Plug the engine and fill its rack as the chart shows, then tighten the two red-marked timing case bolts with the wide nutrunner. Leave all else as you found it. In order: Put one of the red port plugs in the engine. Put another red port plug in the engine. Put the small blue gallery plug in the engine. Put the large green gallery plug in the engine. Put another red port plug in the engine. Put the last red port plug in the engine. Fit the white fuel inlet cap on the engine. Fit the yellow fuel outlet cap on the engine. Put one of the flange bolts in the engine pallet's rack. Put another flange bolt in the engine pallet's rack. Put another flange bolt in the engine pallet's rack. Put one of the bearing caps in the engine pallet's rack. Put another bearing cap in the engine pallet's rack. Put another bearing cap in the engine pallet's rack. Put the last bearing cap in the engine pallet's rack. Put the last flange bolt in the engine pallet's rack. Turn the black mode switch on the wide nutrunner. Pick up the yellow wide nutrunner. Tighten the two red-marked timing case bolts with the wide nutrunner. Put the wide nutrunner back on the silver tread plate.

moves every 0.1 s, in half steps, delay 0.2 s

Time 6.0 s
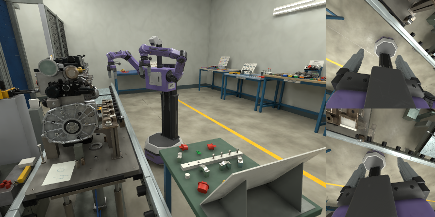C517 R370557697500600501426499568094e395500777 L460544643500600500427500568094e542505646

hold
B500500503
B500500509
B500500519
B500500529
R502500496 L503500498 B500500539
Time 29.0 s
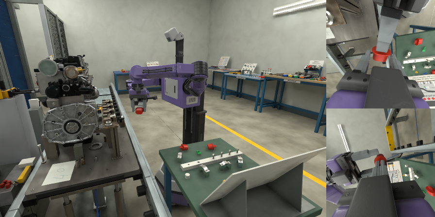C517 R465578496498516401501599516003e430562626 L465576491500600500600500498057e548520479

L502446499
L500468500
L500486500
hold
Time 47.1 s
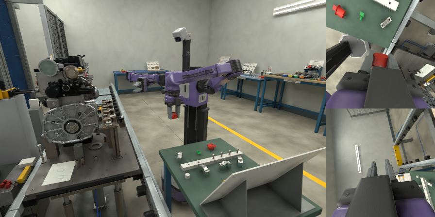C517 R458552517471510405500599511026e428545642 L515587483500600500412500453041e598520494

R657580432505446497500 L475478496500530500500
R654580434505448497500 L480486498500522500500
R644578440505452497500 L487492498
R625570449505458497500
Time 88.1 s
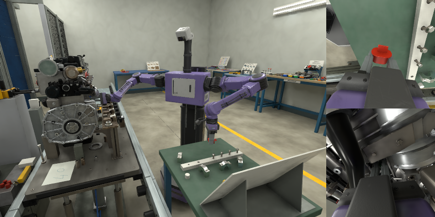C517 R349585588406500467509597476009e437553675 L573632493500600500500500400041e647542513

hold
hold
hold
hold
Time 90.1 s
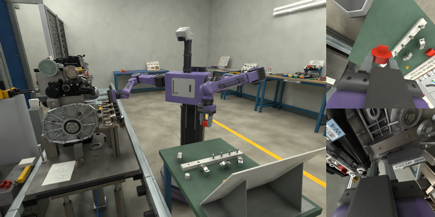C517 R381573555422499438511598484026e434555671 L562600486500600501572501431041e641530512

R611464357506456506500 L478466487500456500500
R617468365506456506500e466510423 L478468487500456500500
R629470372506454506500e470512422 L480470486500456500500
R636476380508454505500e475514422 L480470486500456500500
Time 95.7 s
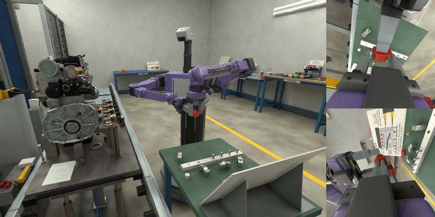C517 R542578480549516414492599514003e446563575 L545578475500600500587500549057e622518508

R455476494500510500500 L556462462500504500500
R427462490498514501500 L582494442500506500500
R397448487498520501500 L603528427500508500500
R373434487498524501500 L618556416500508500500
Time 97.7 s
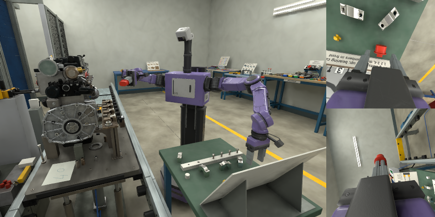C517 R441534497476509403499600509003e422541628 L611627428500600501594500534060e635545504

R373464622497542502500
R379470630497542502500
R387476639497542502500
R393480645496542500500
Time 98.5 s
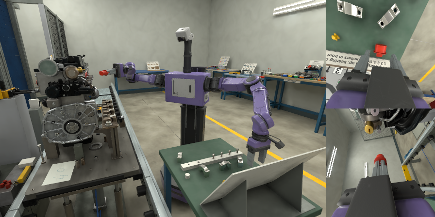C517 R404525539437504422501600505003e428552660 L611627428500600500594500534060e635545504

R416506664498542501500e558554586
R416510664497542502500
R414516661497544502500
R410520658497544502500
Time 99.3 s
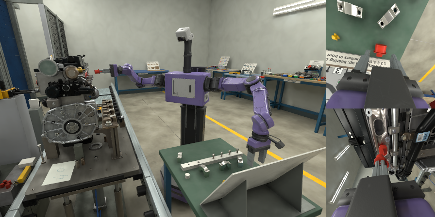C517 R376529587410500456500600501003e446568683 L611627428500600500594500534060e635545504

R463512552
R480506528 L500500500
R491502512500504500500
R498500504
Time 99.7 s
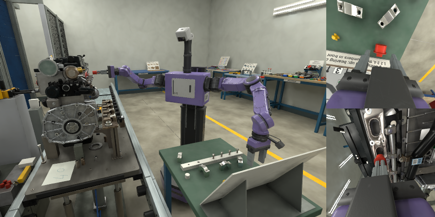C517 R368531598406500465500600500003e450570685 L611627428500600500594500534060e635545504

hold
hold
hold
R489498497 L500516500
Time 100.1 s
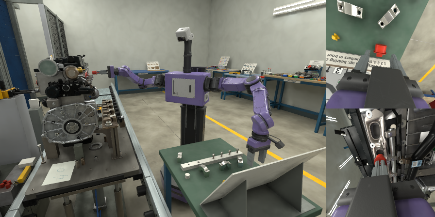C517 R368531598406500466500600500003e450570685 L611627428500600500594500534060e635545504

R475498494 L501534502
R461498489 L501560502
R451498485 L501574502500498500500
R454500485 L498574501
R462500488 L500564500
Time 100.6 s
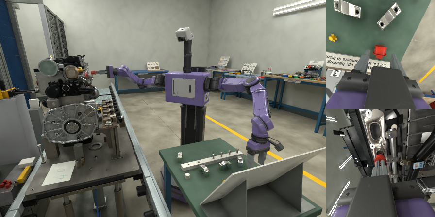C517 R364531597406500466500600500003e447569683 L611633428500600500594499534060e633548503

R473500493 L498548501
R483498494 L500532500
L500518500
hold
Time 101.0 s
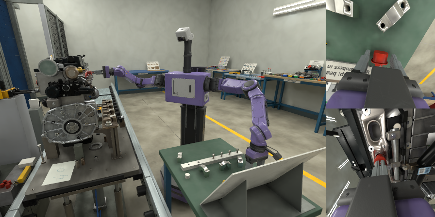C517 R358531595406500466500600500003e444567681 L611643428500600500594499535060e631552501

R498500501
hold
L501500502500500500460
L501500502500500500460
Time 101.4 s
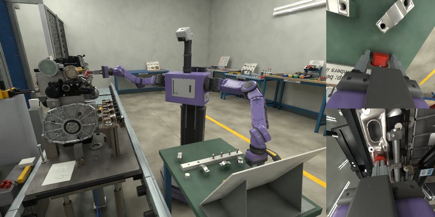C517 R357531595406500466500600500003e444567681 L611644428500600500594500535060e631552501

L500500500500500500460
L500500500500500500490
L500500500500500500490
L500500500500500500490
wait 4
R495500499 L500492500
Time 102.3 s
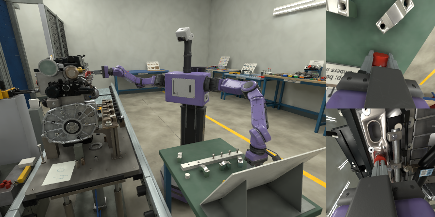C517 R357531595406500466500600500003e444567681 L611644428500600500594500535041e631552501

R488500495 L500482500
R477500493 L500466500
R471500490 L500452500
R471500490 L500438500
R476500491 L498426501500502500500
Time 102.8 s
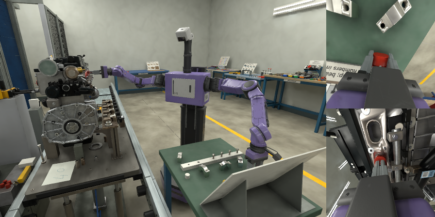C517 R355531594406500466500600500003e443566680 L611640428500600500594500535041e632550502

R485498495 L496422505500506500500
R492498498500500500512 L491424508502514499500
L480430514502524499500
L471436517502536499500
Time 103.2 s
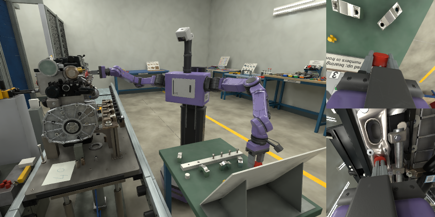C517 R352531593406500467500600500003e441565678 L611629429500600499595500532041e636545504

L465444523502544499500
L463450527500548500500
L471466522500538500500
L482480513
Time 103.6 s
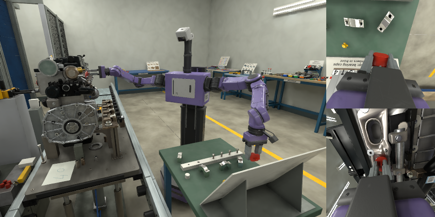C517 R352531593406500466500600500015e441565678 L607620431501600500599499515041e637542506

hold
hold
hold
hold
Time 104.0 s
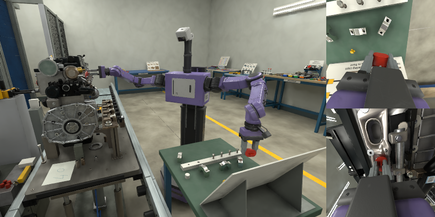C517 R352531593406500466500600500015e441565678 L604617434500600500600500502041e639540507

hold
hold
L499500498
hold
hold
L497500499
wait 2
R505502501 L486486508500516500500
R515502505 L474474518500534500500
R534502510 L463462527500550500500
R549500513 L458456532502556499500
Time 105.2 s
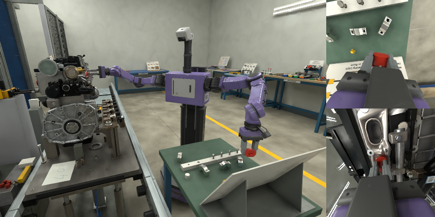C517 R352531593406500466500600500015e441565679 L603616434500600500600500498041e639540507

R563500500500494500500 L457456533503556501500
R569502475500490500500 L456458531503556501500
R567506437502482499500 L456460531501556502500
R563508402502474499500 L456460531500556500500
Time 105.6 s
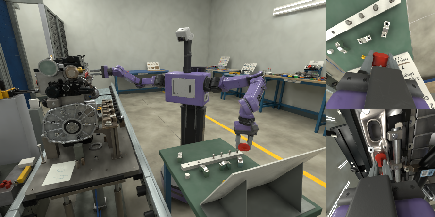C517 R359531594406500465500600500015e445567681 L596609439501600500595499469041e639537508

R561510368503466498500 L456462531500558500500
R561512348503462498500 L456464531500558500500
R566514337504460500500 L456464531500558500500
R574518335504458500505 L456466531500556500500
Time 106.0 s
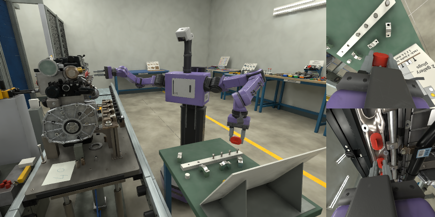C517 R370532579412501453500600501015e440564677 L589603443500600499581499441041e639534509

R584520340504458500500 L457466530500556500500
R592520345503458498507 L458468532502556499500
R599522350505456497500 L457470533503556501500
R609524354505456497500 L456470531503556501500
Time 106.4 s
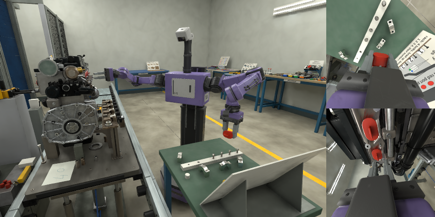C517 R381535554424503435500600504026e432558668 L582598448500600499559499419041e638531510

R618526362503456498500 L456472531501556502500
R625528370503456498500 L456472531500556500500
R633530379504456500500 L458474532500558500500
R640532387504456500500e477472423 L457474533500558500500
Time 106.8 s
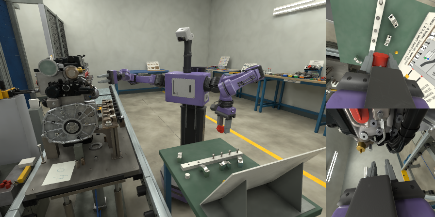C517 R398539531441505419501600506026e426551656 L575593453500600500532500405041e636528510

R646534397504456500500 L457476533500558500500
R654534406503454498500 L456478531500556500500
R659536419503454498500 L456480531500556500500
R664538428503454498500 L456480531501556502500
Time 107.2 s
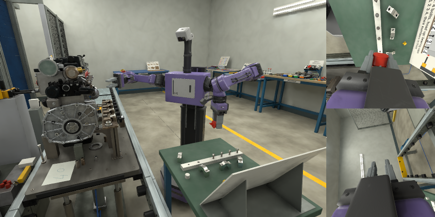C517 R420544513461507408499600508026e423547644 L569589458500600499501499400041e634525510

R667542440505456497500 L457482533501556502500
R671542447503456498500e494496424 L458482532501556502500
R673544458504458500500e498498422 L457484530500558500500
R674544464504458500500e500504418 L456484531500558500500
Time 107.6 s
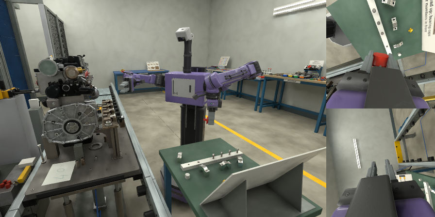C517 R445550502484510402498599510026e422544633 L562586463500600500471500404041e631523509

R674544471504460500500 L457486533502558499500
R672548477503460498500 L457486533500556500500
R674548480503462498500 L458488532500556500500
R674550483503462498500 L457490530500556500500
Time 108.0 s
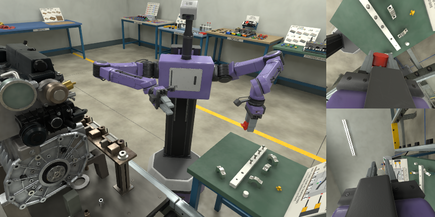C530 R519614454552512415491599509026e418602540 L605641468500600500487500401041e650577538

R662550566504464500500 L450490507500552500500
R659552564504464500500e580532422 L456492506500546500500
R659552562504466500500 L466494504500536502500
R657552558504468500500 L476496503500526502500
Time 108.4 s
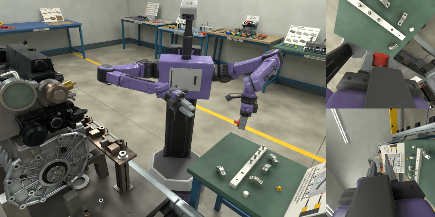C530 R544621465567514428489599509026e429604527 L597639469500600500459500409041e647575536

R647548553502472500500 L486498503
R630544546502476500500
R600534535502480500500
R571524526500486500500
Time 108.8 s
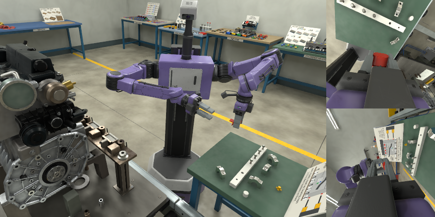C530 R566629473578515439488599509026e441608519 L594639469500600500447500415041e646575535

R541514514
R518508507500496500500
R506502502 L500500500
hold
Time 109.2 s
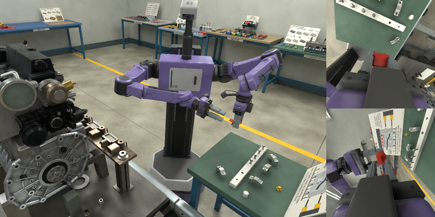C530 R580633478583516446487599508026e451612514 L593639469500600500446500416041e646575535

hold
R510502494
R521504487
R535506476
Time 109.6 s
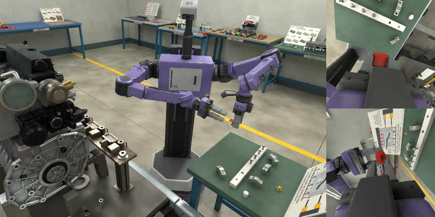C530 R580634478583516447487599509026e452612514 L593639469500600500446499416041e646575535

R543508472
R539508474
R531506480
R517504489
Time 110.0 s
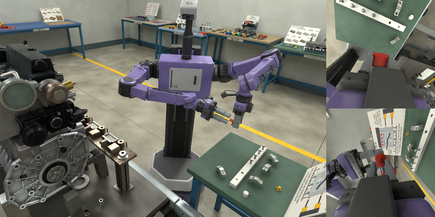C530 R586635474583516447487599509026e458613512 L593639469500600500446500416041e646575535

hold
R502500498
hold
R500500500500500500474
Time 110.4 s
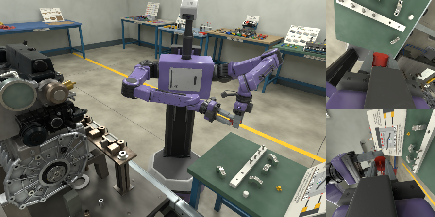C530 R589635472583516447487599509026e460613511 L593639469500600500446499416041e646575535

hold
R500500500
hold
hold
hold
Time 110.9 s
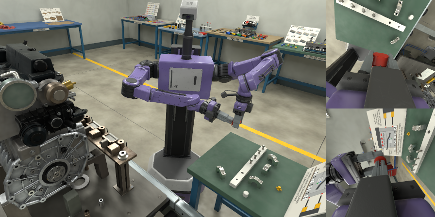C530 R589635472583516447487599509003e460613511 L593639469500600500446500416041e646575535

L500500500500502500516
hold
hold
hold
L500492500
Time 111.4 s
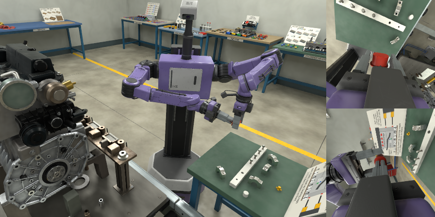C530 R589635472583516447487599509003e460613511 L593639469500600500446500416057e646575535

L500478500
L500454500
L500428500500498500500
L500416500
L500422500
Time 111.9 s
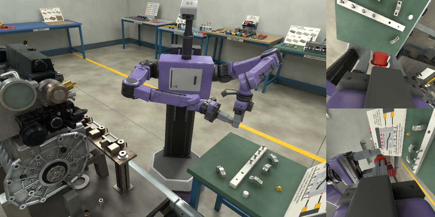C530 R589635472583516447487599509003e460613511 L593636469500600500445500416057e645574535

L500444500
hold
hold
L500496500
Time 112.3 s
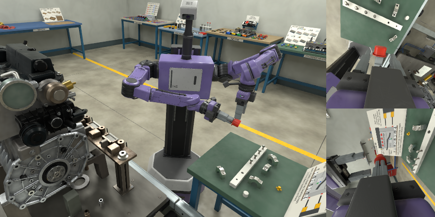C530 R589635472583516447487599509003e460613511 L593624469500600500446499416057e643570537

hold
hold
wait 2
L500500502
hold
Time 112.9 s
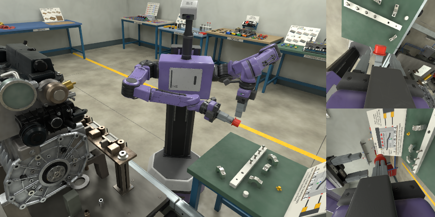C530 R589635472583516447487599509003e460613511 L594623469500600500446500416057e643569537

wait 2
B500500499
B500500490
B500500473
L496500498 B500500454
R494500498500500500500 B500500441
B500500436
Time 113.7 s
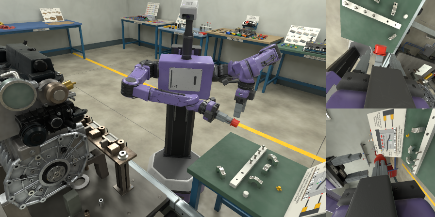C530 R583635470580516443487599509003e455613517 L588623467499600500442499418057e639569531

R496500500 L496500500 B500500439
B500500450
B500500467
L504500502 B500500486
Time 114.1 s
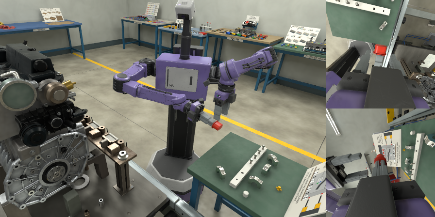C530 R562635464571516431489599511003e444613529 L566623460500600500430500428057e628569517

R506500500 L506500500
hold
hold
hold
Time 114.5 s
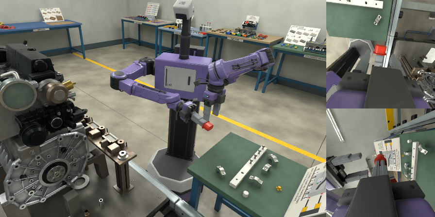C530 R554635463566516427489599512003e440613535 L558623459500600500426500433057e624569512

hold
R486494495500502500500 L510506492
R469488488500506500500 L523516479500498500500
R441476475498512500500 L544534460
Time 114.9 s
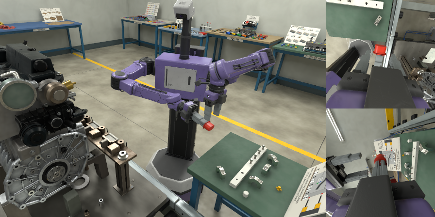C530 R555635463566516427489599512003e441613534 L558623459500600500426500433057e624569512

R412466466498518500500 L561552441500496500500
R382454456496524500500 L580574424500496500500
R359448451496528500500 L594594411500494500483
R343444450496532500500 L600610409500494500500
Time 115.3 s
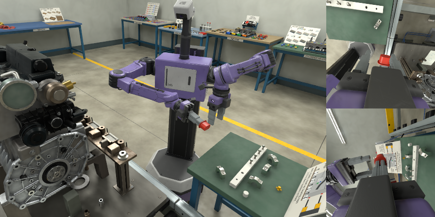C530 R545632460561515423490599512003e435609538 L565628453500600500427500432057e626573511

R335442454496534500500 L598622409
R330442462496534500500e435470565 L594630415498494498500
R328442471496536500500 L588638419
R327444479496536500500 L584644424498494498500
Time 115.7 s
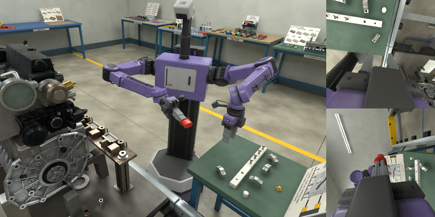C530 R521623452548514413492599511003e424603547 L580645439499600501429500430040e628582506

R325444489496536500500 L580646426
R324448499496536498500 L571638434498496500500
R324448509496536498500 L561624443498496500500
R325450519496536500500e452494591 L546598458
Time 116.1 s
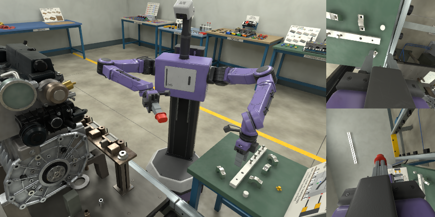C530 R494614448530512405494599510003e415599559 L593667427500600501431501428040e626593500

R325450529496538500500 L533570470
R328454543496538500500 L517540483
R330454553494538500500 L508518492
R333458564494538500500
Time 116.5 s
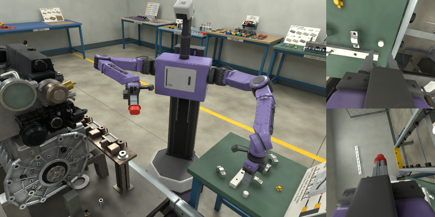C530 R467607451511510401496600509003e408598574 L601683420500600501432501427040e622601496

R336460574496538500500
R340464584496538500500
R344464592496540500500
R349468600496540500500
